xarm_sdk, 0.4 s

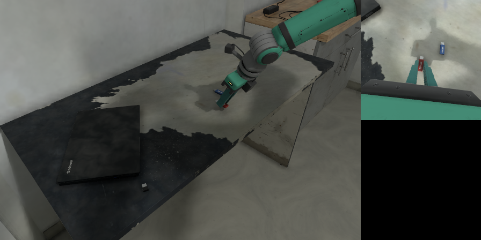R 634 255 781, 34 34 -88, 71 -71 0, 17. Camera -153 361 1329, 78 5 -62, 3 -100 -4
arm.set_servo_cartesian([633.6, 254.9, 780.7, -180.0, -28.4, 45.0])
arm.set_gripper_position(112)

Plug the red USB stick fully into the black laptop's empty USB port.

arm.set_servo_cartesian([563.2, 313.5, 812.6, -181.4, -27.7, 39.9])
arm.set_gripper_position(1)
